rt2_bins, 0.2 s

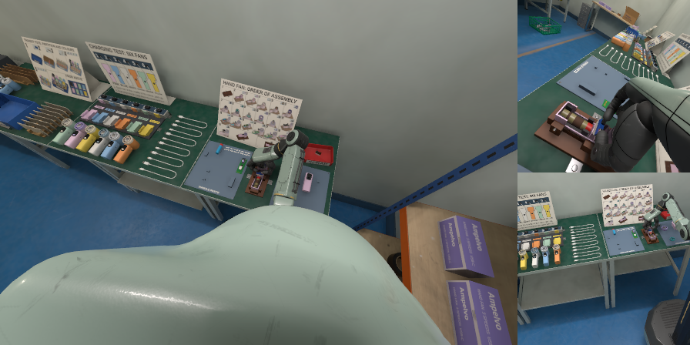R 530 163 859, -15 4 -99, -4 100 5, 11, tips 22 34 129, 24 76 130, 8 54 76, -13 52 67. Base. Head 19 60. Camera 94 21 1649, 47 16 -87, 32 -95 0

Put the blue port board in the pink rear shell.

0 127 128 126 128 114 128 255 128 128 128 128 128 128 128 128 128 128 128 128 128 128 128 128 128
